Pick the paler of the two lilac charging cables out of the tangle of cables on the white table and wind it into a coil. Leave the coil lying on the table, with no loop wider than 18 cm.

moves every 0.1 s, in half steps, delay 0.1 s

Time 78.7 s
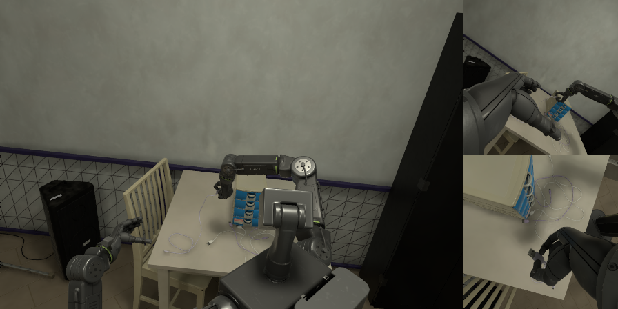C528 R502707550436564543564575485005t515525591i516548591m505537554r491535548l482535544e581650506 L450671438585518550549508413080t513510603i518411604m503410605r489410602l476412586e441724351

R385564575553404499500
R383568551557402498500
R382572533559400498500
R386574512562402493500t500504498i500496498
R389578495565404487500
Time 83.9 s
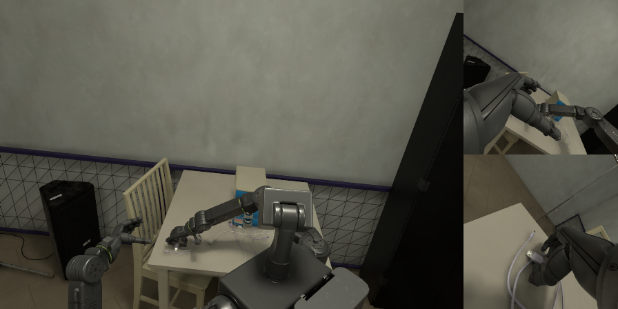C528 R462764522491598516400490502017t514519591i514559592m505537562r491534556l481533549e553685508 L450671438585518549549508413080t513510603i518411604m503410605r489410602l476412586e441724351

R476468478491516493500
R468466469489518494500
R461468462487520494500
R458474455487518494500
R457478453487518494500
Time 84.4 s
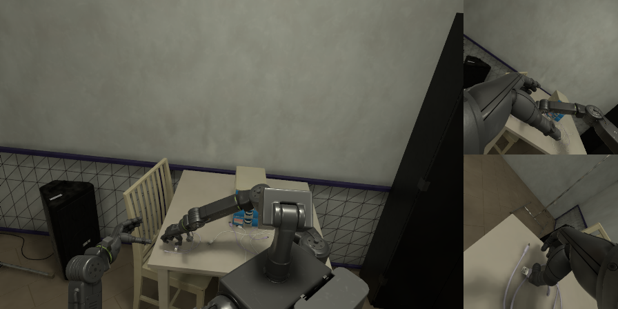C528 R457758517496599511401495513017t514519591i514559592m505537562r491534556l481533549e548682506 L450671438585518549549508413080t513510603i518411604m503410605r489410602l476412586e441724351

R462484454487516496500
R468492459487514496500
R478496469
R489498482494504499500
R499498492498502500500
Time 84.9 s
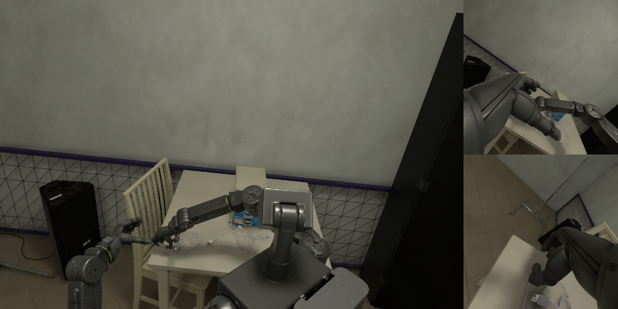C528 R449756508500600502403500524017t514519591i514559592m505537562r491534556l481533549e540682501 L450671437585518549549508413080t513510603i518411604m503410605r489410602l476412586e441724351

hold
hold
hold
R502502500500504500500t500503500i500497500l501499501
R500504500500508500500t500506500i500495500
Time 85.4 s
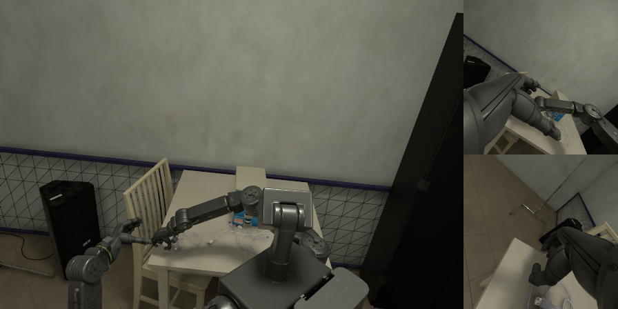C528 R448756507500600501403500525017t514519591i514559592m505537562r491534556l481533549e540682501 L450671437585518549549508413080t513510603i518411604m503410605r489410602l476412586e441724351

R498510500500510500500i501495500e493516497
R498512500500512502500i501495500e495522497 Le498502502
R500514500500512502500i501495500e493522497
R500514500500512500500t500501500i500495500e495518495
R500514498500510500500t500502500i500495500e493514493
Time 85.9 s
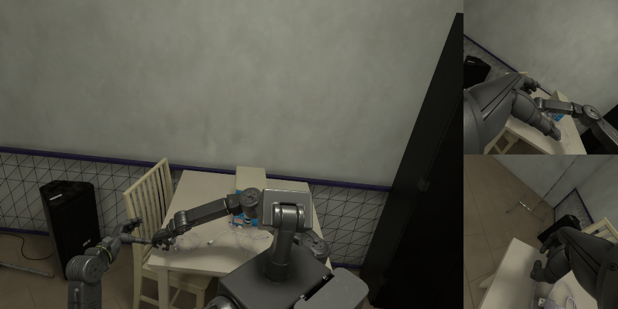C528 R447758508500600501405500531007t514525591i515552592m505537562r491534556l482533550e539684501 L449671437585518549549508413080t513510603i518411604m503410605r489410602l476412586e441724351

R500514498498508500500t500503500i500495500e493512493
R500512500498508500500t501503500i501495500
R502512502t501503499i501495499
R502520502500506500500t500504499i500495499
R505532503t500504500
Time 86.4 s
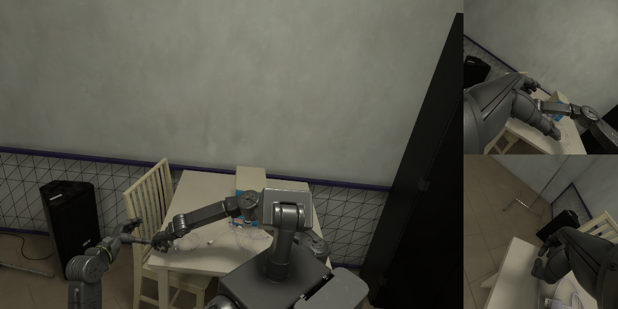C528 R447761508500600500407500538000t515529591i516544592m505537562r491534556l482533550e538687499 L450671437585518549549508413080t513510603i518411604m503410605r489410602l476412586e441724351

R505536505t500504500
R505532507500500502500t500504500i500499500
R505522507t500505500
R508512511t500501499
R509504517t501502498i501497498m500500499r500500499l500500499
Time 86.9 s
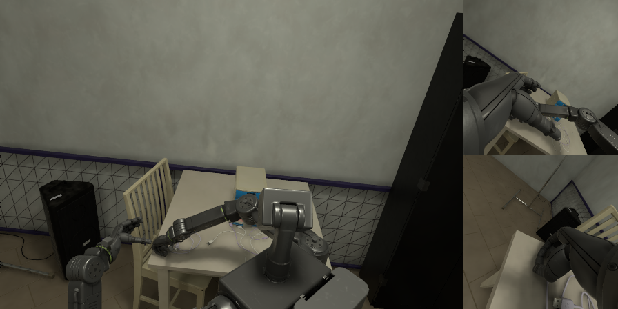C528 R447767509500600500408500539000t514533591i516543592m505537562r491534556l482533550e537690499 L450671437585518549549508413080t513510603i518411604m503410605r489410602l476412586e441724351

R512502522m500500498r500500497l500500498
R515500526t500503499m500500497
R515498528m500500497l501500498
R515498530r500500498
R515498530r500501498l500501498
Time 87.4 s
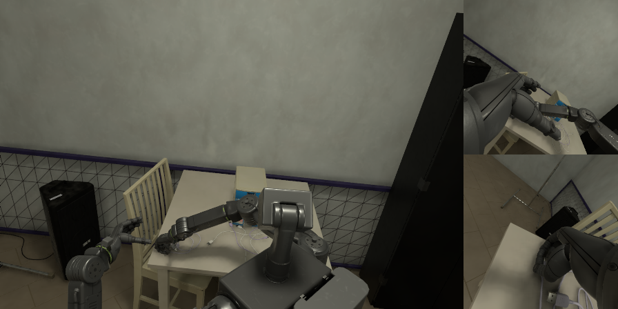C528 R449768513500600500408500538000t514533590i517542591m505537559r492534553l482533548e539691500 L450671437585518549549508413080t513510603i518411604m503410605r489410602l476412586e441724351

R515498530m500500499
R515498528
R513498528
R513498528
R513498530t500502499
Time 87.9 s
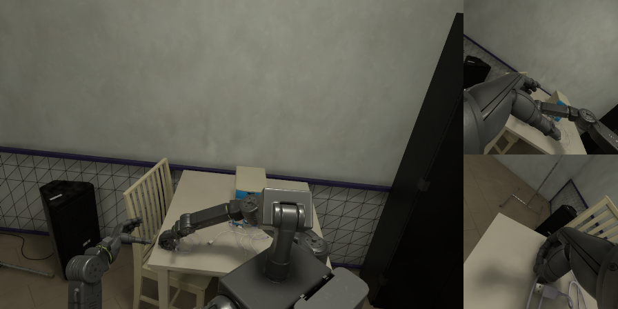C528 R452768520500600500408500538000t514534591i517542591m505537557r492535551l482534546e541692501 L450671437585518549549508413080t513510603i518411604m503410605r489410602l476412586e441724351

R515498526
R511492516
R505482503
R501466492
R500448488i500498499
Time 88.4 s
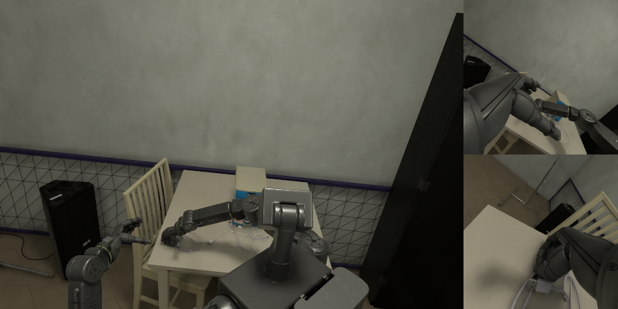C528 R454767524500600500408500538000t514533591i517542591m505537557r492535551l482534546e543692502 L450671438585518549549508413080t513510603i518411604m503410605r489410602l476412586e441724351

R518424497503498506500t500501499
R541404511506494511500
R567392523509494515500
R584392530509494517500t501502499
R595398534509496517500
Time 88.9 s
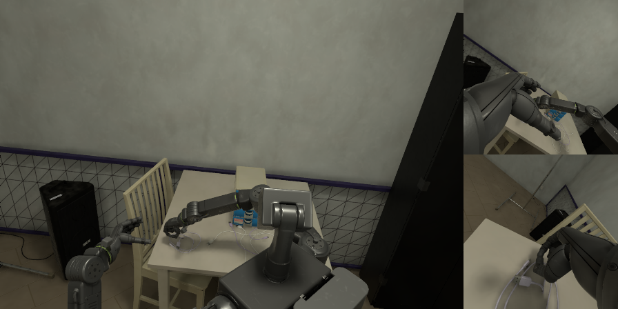C528 R458752524495600503407494536000t514533590i516542591m505537557r492535551l482534546e552682507 L449671437585518549549508413080t513510603i518411604m503410605r489410602l476412586e441724351

R600404535509498517500
R602412535511500516500
R602420535513500518500
R599428533513502518500e620484503
R593436531513502518500e613490497
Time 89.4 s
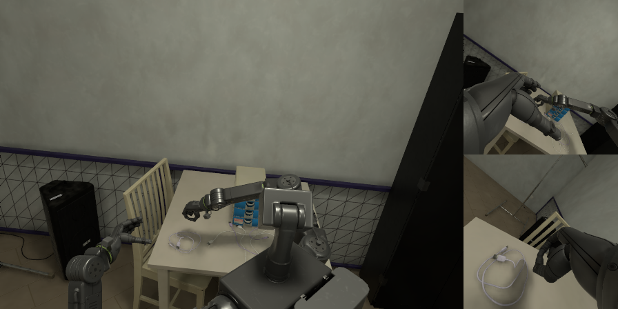C528 R479731532481597513409478534000t515533590i516542591m505537557r492535551l482534546e583672513 L450671438585518549549508413080t513510603i518411604m503410605r489410602l476412586e441724351

R584444526513502516500
R573454524513502516500
R558464518512502512500
R543472515510502510500
R526482508
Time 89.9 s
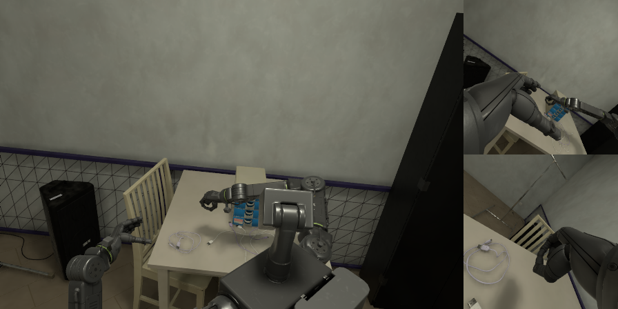C528 R493721538471593521412465533000t515533590i516542591m505537557r492535551l482534546e599672511 L450671438585518549549508413080t513510603i518411604m503410605r489410602l476412586e441724351

hold
hold
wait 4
R500498500
hold
hold
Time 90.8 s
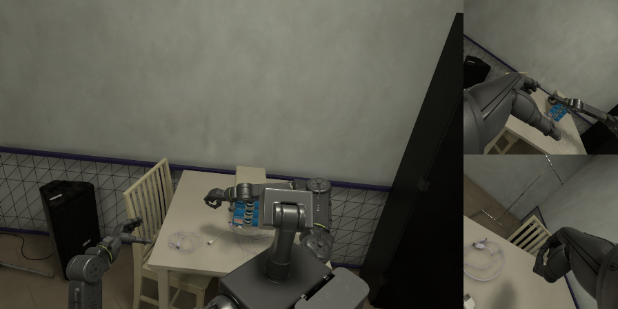C528 R496719539469592524413462533000t515533590i516542591m505537557r492535551l482534546e603673510 L450671438585518549549508413080t513510603i518411604m503410605r489410602l476412586e441724351

hold
R505494493i500499499
R512490486t500496500i500505500m500500501r500500501l500500501
R517484481t499487501i498516501m500500502r500499502
R522482476t499483500i497521500r500498503l500500502
R524478474t499485501i497518500m500500504r500499503
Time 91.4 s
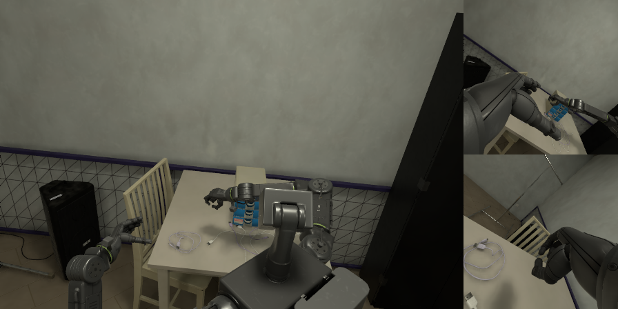C528 R498717536469592524413462532012t514522591i515557592m505537559r492534553l482534547e606673509 L450671438585518549549508413080t513510603i518411604m503410605r489410602l476412586e441724351

R526478473t499490501
R526478473t500495500l500500501
R526478473t500498499i500501500
R522480476t500500499
R519484478i500499500
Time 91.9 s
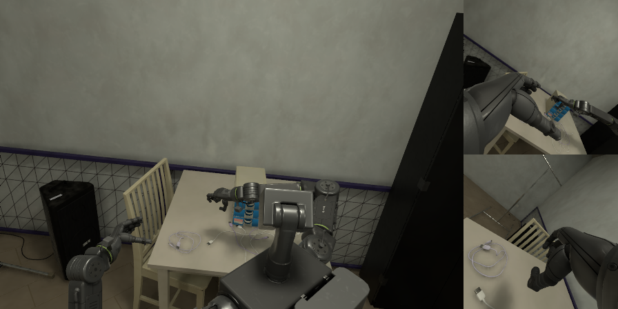C528 R503713532469592524413462532026t513513591i513566592m505537562r492533555l482534549e610673508 L450671438585518549549508413080t513510603i518411604m503410605r489410602l476412586e441724351

R512488486
hold
hold
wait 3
R502500498502500500500
hold
